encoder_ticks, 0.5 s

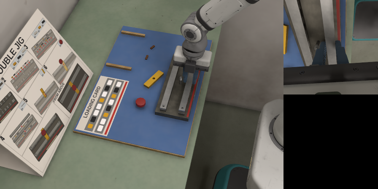R joints 12 12 133 0 35 74, 418 -79 62, 1 0 -100, -100 -6 -1, 19. Torso joints 429. Camera 269 738 991, 23 -59 -77, -94 -33 -3
2190,2179,3557,2047,2449,2890,19,429

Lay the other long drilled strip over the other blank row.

2190,2192,3561,2047,2433,2890,0,429
